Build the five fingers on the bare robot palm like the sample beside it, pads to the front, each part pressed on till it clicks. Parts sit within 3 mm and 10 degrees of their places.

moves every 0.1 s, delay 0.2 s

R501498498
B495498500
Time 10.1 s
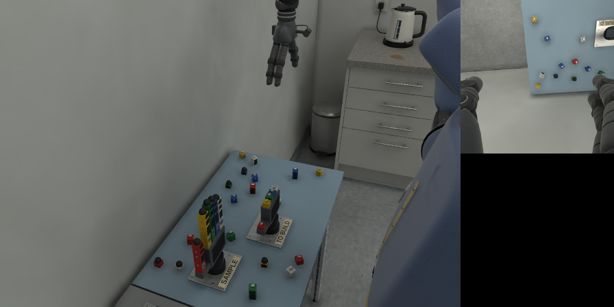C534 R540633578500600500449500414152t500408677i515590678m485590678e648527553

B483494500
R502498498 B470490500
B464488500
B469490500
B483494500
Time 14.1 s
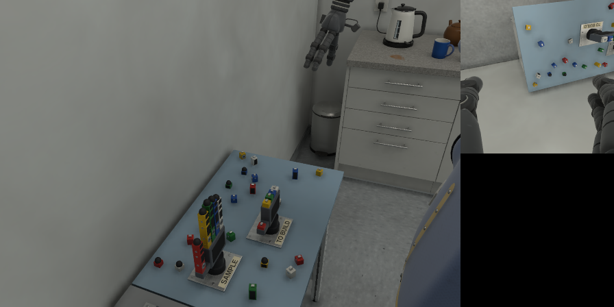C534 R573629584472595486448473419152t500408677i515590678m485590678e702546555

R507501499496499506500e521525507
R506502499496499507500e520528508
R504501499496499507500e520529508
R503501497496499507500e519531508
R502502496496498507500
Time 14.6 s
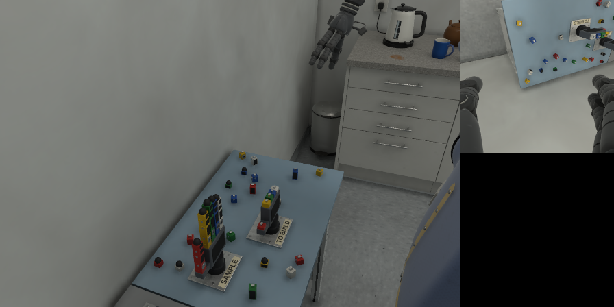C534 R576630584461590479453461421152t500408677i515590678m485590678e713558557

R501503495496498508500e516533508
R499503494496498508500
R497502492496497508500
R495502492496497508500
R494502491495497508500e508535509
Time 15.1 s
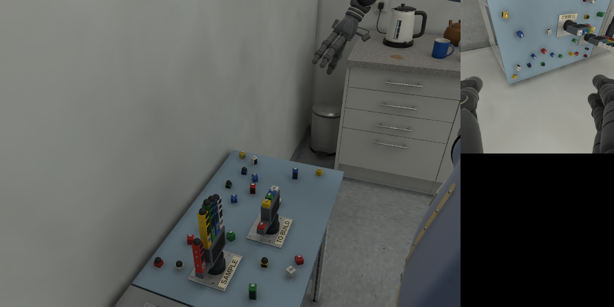C534 R576631583449581471462449423152t500408677i515590678m485590678e722575561

R492501490495496508500
R491500488496495508500
R489500487496495509500
R487499486496495509500
R486498485496495508500e496536511
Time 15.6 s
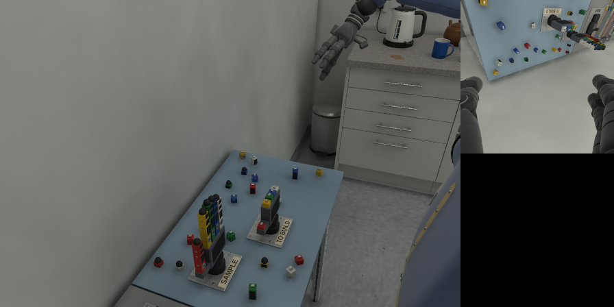C534 R572632578440570461476438425152t500408677i515590678m485590678e726592566

R484497483496495508500e493535511
R483496482496494509500e491537511
R482495481497494509500e490533510
R480494480497493508500
R479493478497493508500
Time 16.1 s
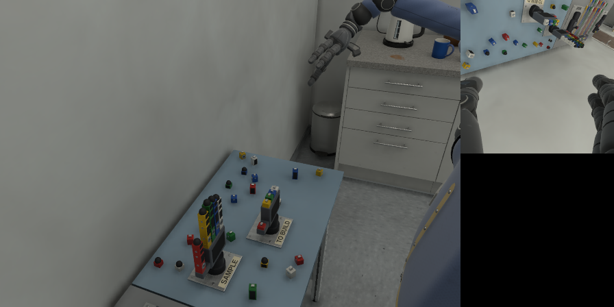C534 R564632570434557451494431428152t500408677i515590678m485590678e723612572

R479495477496493507500
R479493476496493507500e484519507
R478493476496493507500e483515507
R476491473497493507500e479515509
R475494472497493506500e476517508
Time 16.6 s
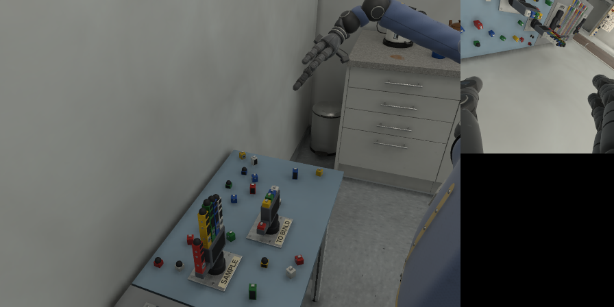C534 R553629559434545440511427432152t500408677i515590678m485590678e712629579

R477494473496493506500e477516509
R478494472496493505500e476514508
R478494470497493504500e473512508
R478493469498493504500e472511507
R478493469498493504500e472508507
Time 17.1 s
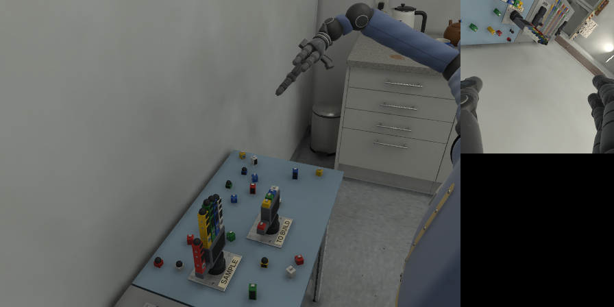C534 R540626545439535429528425440152t500408677i515590678m485590678e698638585

R479492468498493503500e472507505
R480492467498493503500e471504506
R480492466498493503500e471501506
R481491466499493502500e469500505
R483491465499493502500e469499505
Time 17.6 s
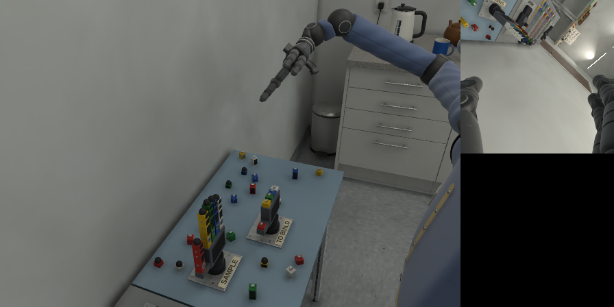C534 R528623528447529420540425447152t500408677i515590678m485590678e680642589

R484491465500493502500e470498503
R485491465500493502500e470496503
R486491464500493502500e470494503
R487491464501493502500e471493501
R488491465501494501500e472491501
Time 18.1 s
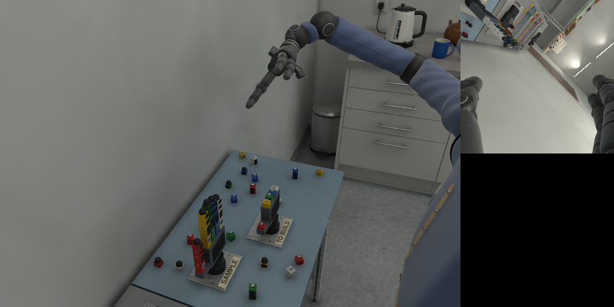C534 R518618511458527413549426454152t500408677i515590678m485590678e662641592

R490492466501494501500e475490500
R491492466501494501500e474490500
R492492466502494501500e474488499
R492493467502494501500e475486499
R494494468502494501500e477487498
